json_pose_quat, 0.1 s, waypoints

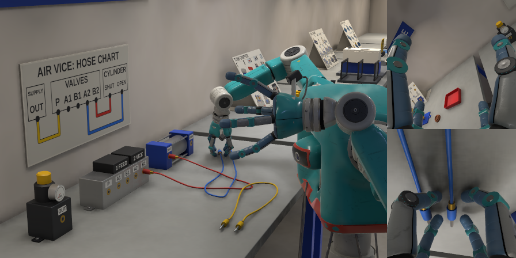R 325 -621 17, 0 -24 -97, 72 -68 17, 40, tips 0 -26 123, 26 0 123, 0 27 123, -27 0 123. L 356 419 385, 97 -25 -7, -25 -97 -4, 126, tips 0 73 123, 73 0 123, 0 -73 123, -73 0 123. Base. Camera 434 1466 623, -1 -97 -24, -100 1 0
{"right": {"position": [0.325, -0.621, 0.017], "rotation": [0.113, 0.914, 0.386, -0.049], "gripper": 0.040, "thumb": [0.000, -0.026, 0.123], "index": [0.026, 0.000, 0.123], "middle": [0.000, 0.027, 0.123], "ring": [-0.027, 0.000, 0.123]}, "left": {"position": [0.356, 0.419, 0.385], "rotation": [0.071, 0.724, -0.108, 0.678], "gripper": 0.126, "thumb": [0.000, 0.073, 0.123], "index": [0.073, 0.000, 0.123], "middle": [0.000, -0.073, 0.123], "ring": [-0.073, 0.000, 0.123]}, "base": [0.000, 0.000, 0.000]}

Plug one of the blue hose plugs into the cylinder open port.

{"right": {"position": [0.324, -0.621, 0.013], "rotation": [0.111, 0.917, 0.382, -0.043], "thumb": [0.000, -0.027, 0.123], "index": [0.027, 0.000, 0.124]}, "base": [-0.001, 0.000, -0.001]}
